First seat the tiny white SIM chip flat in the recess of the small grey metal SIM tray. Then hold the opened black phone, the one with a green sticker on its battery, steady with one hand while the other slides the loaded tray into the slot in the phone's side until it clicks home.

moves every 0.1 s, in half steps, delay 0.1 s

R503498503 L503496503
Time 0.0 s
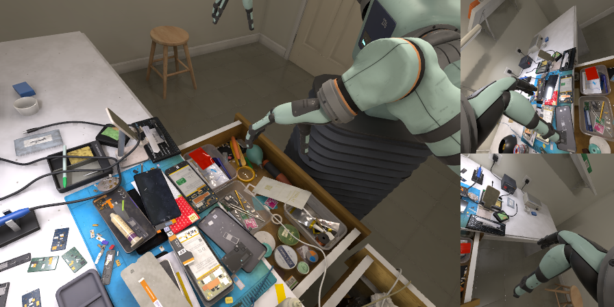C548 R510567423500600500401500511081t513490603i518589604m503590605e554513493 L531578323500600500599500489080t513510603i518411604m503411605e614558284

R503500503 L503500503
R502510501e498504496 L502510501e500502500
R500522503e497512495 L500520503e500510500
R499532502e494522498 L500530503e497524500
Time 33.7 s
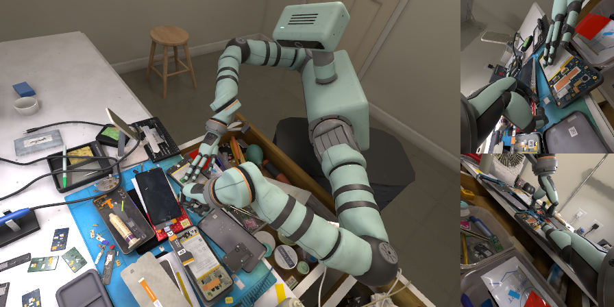C548 R502649360505595470445477420026t546587562i522621581m504630584e521605465 L493641322488598485587503452004t515473590i515451592m505463555e584614287

Rm498490510
L502498501504500498500
L503500500508500496500
Rm498490510 L503498500509500495500
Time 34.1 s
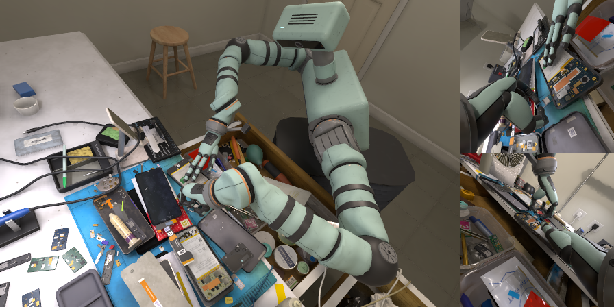C548 R502649360505595470445477420026t546587562i522621581m504630584e521605465 L494641322490599488587503452004t515473590i515451592m505463555e584614287

L502496501507500495500
hold
Rm497489511
hold
L502498501502500501500
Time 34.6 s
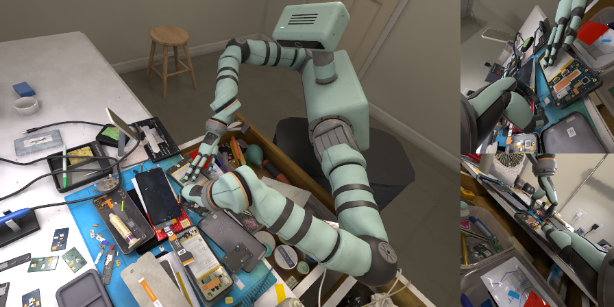C548 R502649360505595470445477420026t546587562i522621581m504630585e521605465 L494641322492599491588503452004t515473590i515451592m505463555e583613287

L501498498507500498500
Rm498489511 L501500498511500493500
L503500500512502492500
L503500500511504493500
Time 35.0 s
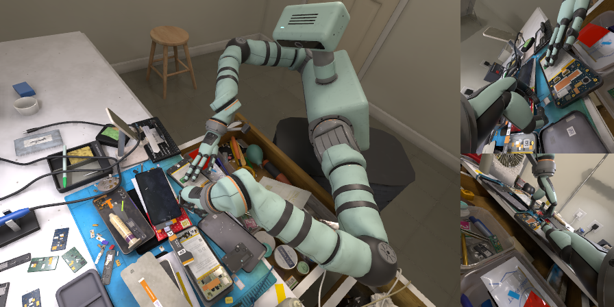C548 R502649360505595470445477420026t546587562i522621581m504630585e521605465 L494642322496600498587503451004t515473590i515451592m505463555e583614287

Rm498488511 L502500501509506495500
L500498500508508496500
L499498502505510497500
Rm498488511 L499498504505512497500
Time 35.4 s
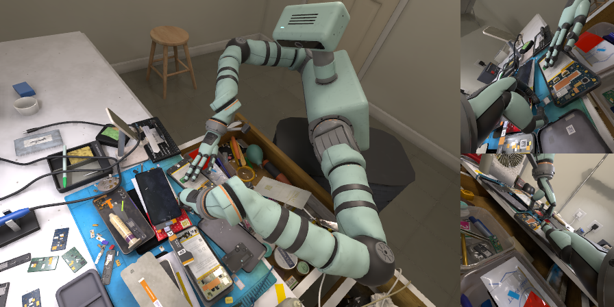C548 R502649360505595470445477420025t546587562i522621581m504629585e521605465 L494642322499600504585503447004t515473590i515451592m505463555e582614287

L501498506505512497500
L502498504503512497500
L502498504503510497500
L501498506503508497500
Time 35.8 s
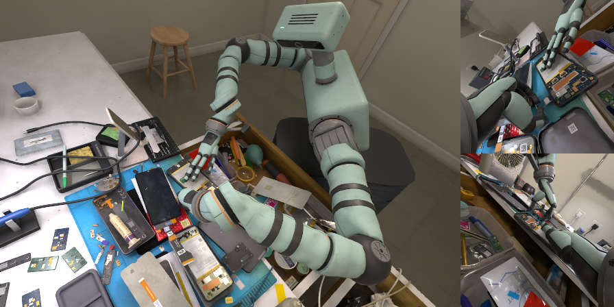C548 R502649360505595470445477420025t546587562i522621581m504629585e521605465 L494643322502600507580502440004t515473590i515451592m505463555e580613288

hold
L502496501500502500500
Rm498488512
hold
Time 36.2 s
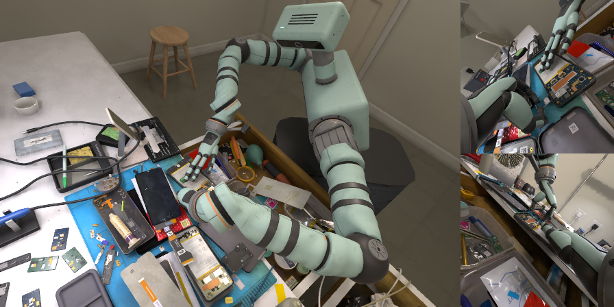C548 R502649360505595470445477420025t546587562i522621581m504629585e521605465 L493643323504600508578502437004t515473590i515451592m505463555e579612288

hold
Rm498488511 L502496504499504502500
L503496505499506502500
Rm498489510 L505496507500504500500
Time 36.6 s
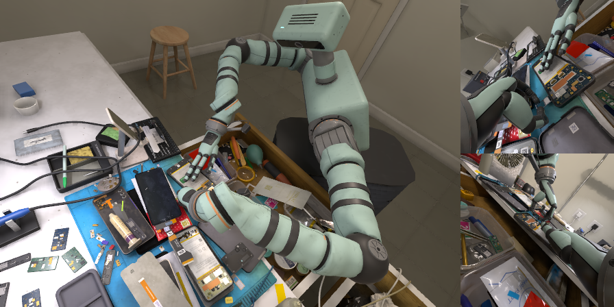C548 R502649360505595469445477420025t546587562i522621581m504629586e521605465 L494643324503600507576502435004t515473590i515451592m505463555e579612288

Rm498489511 L505498507500504500500
L506498508
L506496508500502500500
L508496506
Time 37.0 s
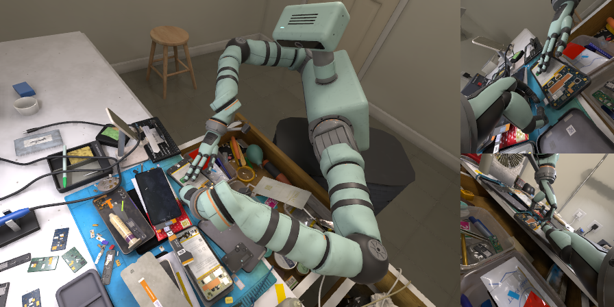C548 R502649360505595469445477420025t546587562i522621581m504629586e521605465 L495643325503600507575502434004t515473590i515451592m505463555e579613288

Rm498488511 L508496506
L505496507
L505496507
Rm497489510
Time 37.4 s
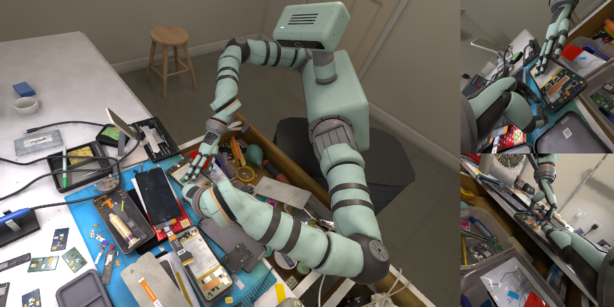C548 R502649360505595469445477420025t546587562i522621581m504629586e521605465 L496643326503600507575502434004t515473590i515451592m505463555e579613288

hold
hold
Lt500499499i501502499
Lt499500500i500501500
Lt500501500i500499500
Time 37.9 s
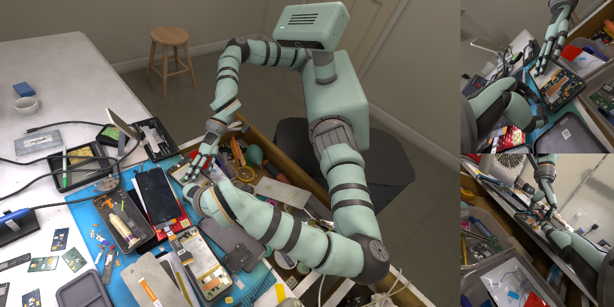C548 R502649360505595470445477420025t546587562i522621581m504629585e521605465 L496643326504600507575502434004t515473590i516451592m505463555e580613288

Lt500502500i499498500
Lt500503500i499497500
L502498501t500503500i499494500m500501503
Lm500500504
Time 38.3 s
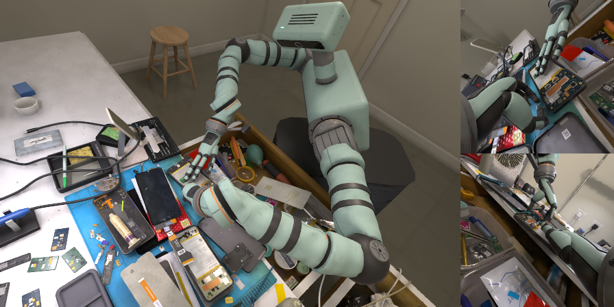C548 R502649360505595470445477420025t546587562i522621581m503629585e521605465 L496643326504600507575502434008t515476590i515447592m505463556e580613288

Rm498489511 Lm500500505
Lm500500504
hold
L501498498497500500500
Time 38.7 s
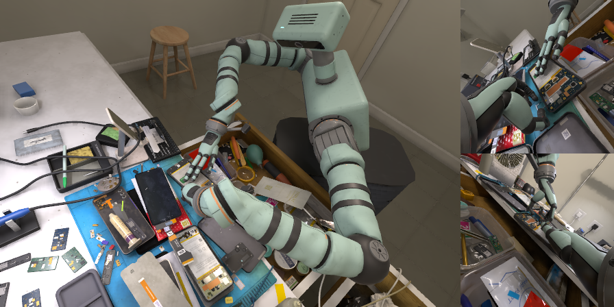C548 R502649360505595470445477420025t546587562i522621581m504629586e521605465 L496643326504600507575502434010t514477590i514444592m505463561e580613288

Rm498489510 L497498495496500502500m500500501
L492498494495500503500
L492500494493500502500
Rm498489510 L494500492493500502500
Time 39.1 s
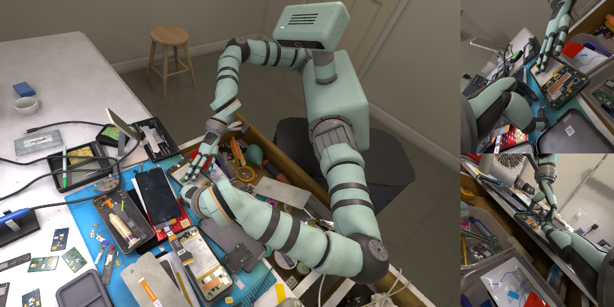C548 R502649360505595470445477420025t546587562i522621581m504629585e521605465 L494643324502600503575501434010t514477590i514444592m505463562e579612288

L494498492493502505500
L497498495495502503500
hold
hold
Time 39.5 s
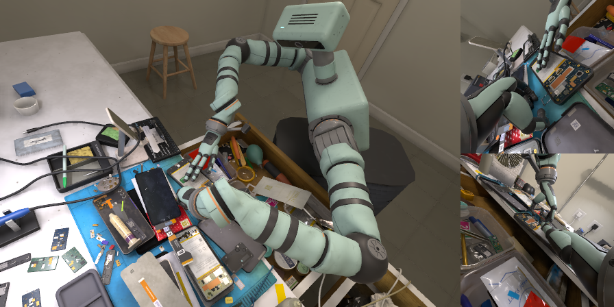C548 R502649360505595470445477420025t546587562i522621581m504629586e521605465 L493644323500600500574500433010t514477590i514444592m505463562e578612288

hold
Rm498489511
hold
L500500500
hold
Lm499500501
hold
Li500501499
Lt500495500i501506500
Rm498488511 Lm501500500
hold
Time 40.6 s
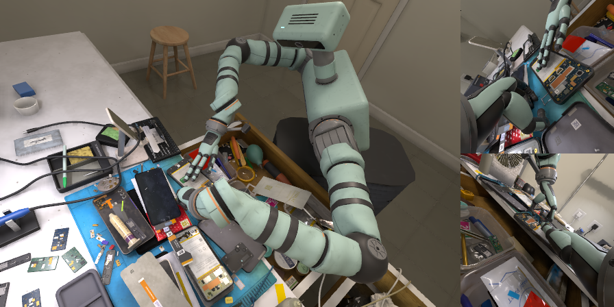C548 R502649360505595470445477420025t546587562i522621581m504629586e521605465 L493644323500600500574500433005t514474590i515448592m505464563e578612288

Li500506500
Li500506500
Lt500499500i500506500
L505498504t500497500i501505499
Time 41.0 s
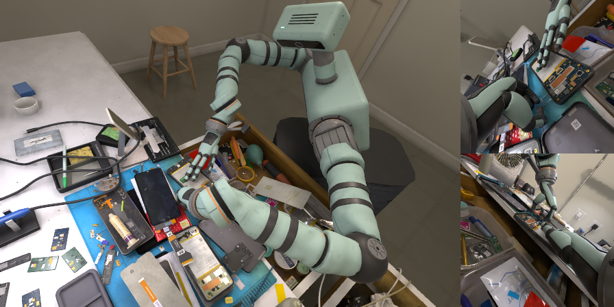C548 R502649360505595469445477420025t546587562i522621581m504629586e521605465 L493644323500600500574500433001t515472590i515453592m506464563e578612288

L506498508t500496500
L510498510t500496500
L511498512t500496500
Rm498489510 L510496510t500496500i500501500
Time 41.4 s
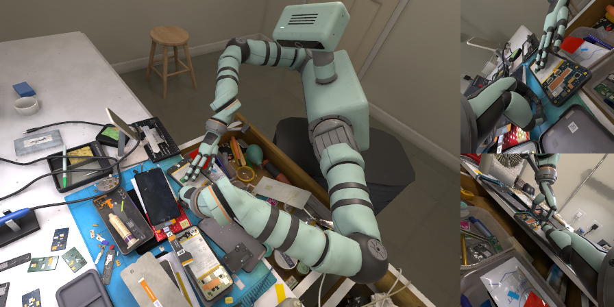C548 R502649360505595469445477420025t546587562i522621581m504629586e521605465 L494644324500600500574500433000t515468591i516457591m506464563e579613288

L510496510t500495500
L508498509t500498498i500503498m500500499
L506498508t501495496i501506496m500500498
L506498505t502493495i502508495m500500497
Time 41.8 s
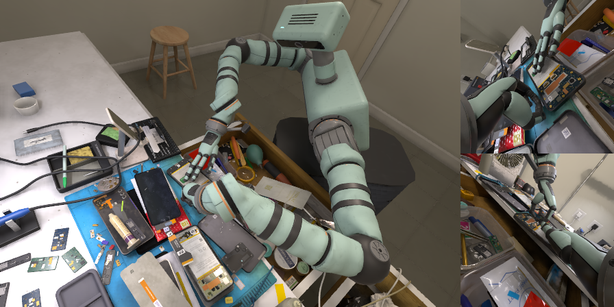C548 R502649360505595470445477420025t546587562i522621581m504629586e521605465 L496644326500600500574500433000t514466591i516457592m506464562e580613287

L505496504m500500497
Lt501494497i501506497m500500497
L503496503t501496498i501504498m500500497
L503496503500498500500t501495498i501505498
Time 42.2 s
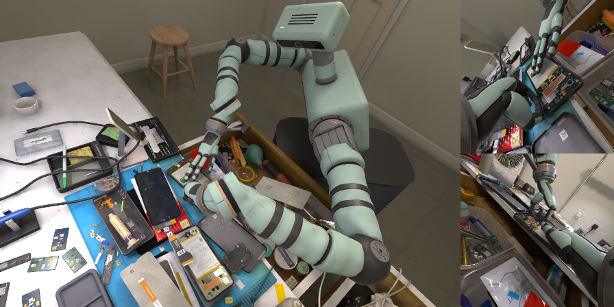C548 R502649360505595469445477420025t546587562i522621581m504629586e521605465 L496644326500600500574500433000t514466590i517458591m506464559e580613287

Lt501494497i500505497m500500497
Li500506496
Lt501493496i501507496m500500497
Lt502492495i501507495
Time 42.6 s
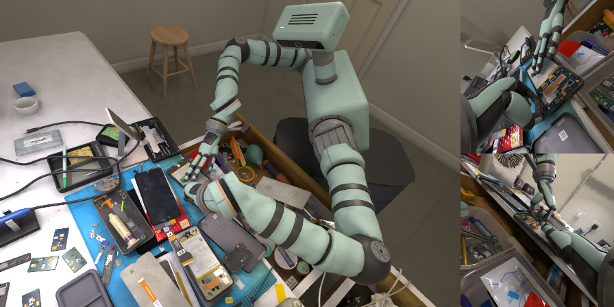C548 R502649360505595469445477420025t546587562i522621581m504628586e521605465 L496644327500600500575500434000t514466590i518459591m506463555e580613287

Rm497489510 Li499506496m500499498
R504502501 L500496500t502495497i500505497m500499500
R504496501 L497492495t501503500i499496499m500500503
R505488504m497489510 L494484492t500512501i497485500m500502506
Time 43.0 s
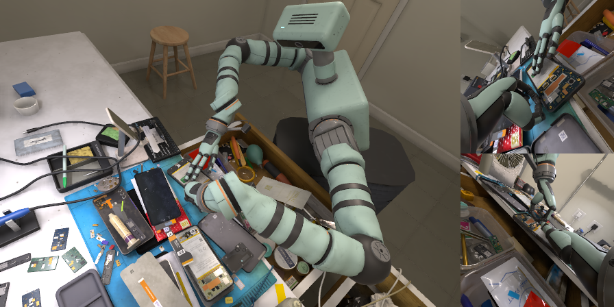C548 R502648360505595470445477420025t546587562i522621581m503627587e521605465 L496644326500600500575500434000t514466590i517459591m506463554e580613287

R505480509 L494474492t500515501i497483500m500501507
R511468522 L495462496t500513501i498485501
R518450535m499494506 L497446495m499499504
R523440545m501505496 L497432495t500503499
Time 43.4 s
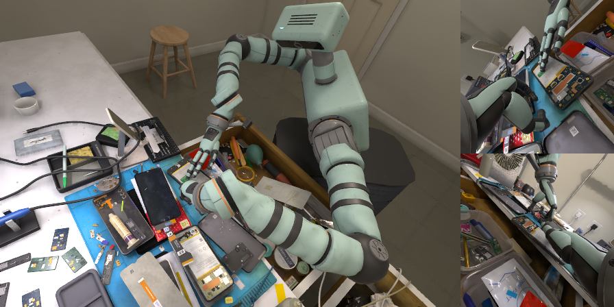C548 R503643363506595471445479419020t546587562i522621581m501618596e521599470 L494637324500600500575500434015t514480591i514441591m506464561e578611288

R524438546m502508494 L495424493
R518452535m502508493 L497438495
R509476518m502505494 L500470500
Rm501504495 L502492501
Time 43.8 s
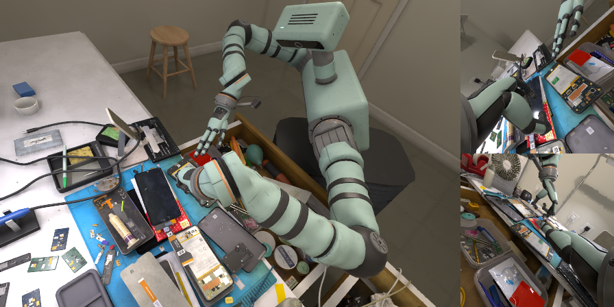C548 R507632371506596471444479420024t546587562i522621581m503626590e521593477 L493624323500600500575500434018t514482590i514439592m505463563e575606289

hold
Rm500503496
Rm500499500
Rm500502497
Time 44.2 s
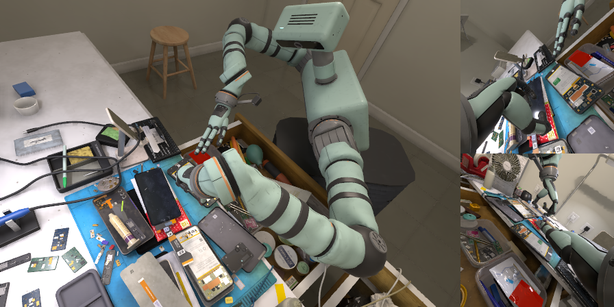C548 R507632371506596471445479419024t546587562i522621581m504626590e521593477 L493624323500600500575500434018t514482590i514439592m505463563e575606289

Rm500503496
hold
hold
hold
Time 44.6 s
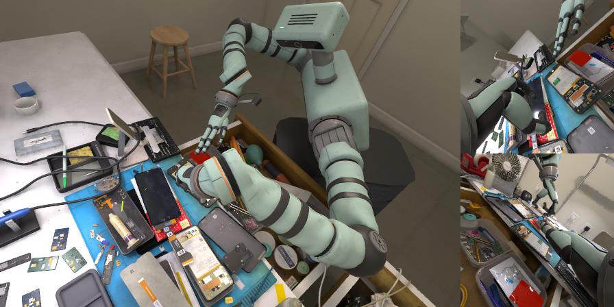C548 R507632371506596471445479419024t546587562i522621581m504626589e521593477 L493624323500600500575500434018t514482590i514439592m505463563e575606289

hold
L502496501
hold
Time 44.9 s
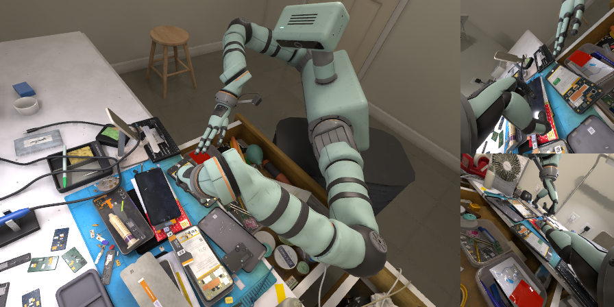C548 R507632371506596471445479419024t546587562i522621581m504626589e521593477 L493624323500600500575500434018t514482590i514439592m505463563e574606289

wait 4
Rm500499500
Rm500503496
hold
hold
Rm500503496
Rm500499500
Rm500503497
hold
hold
Rm500500499
Rm500500499
hold
Rm500499500
Rm500503496
done
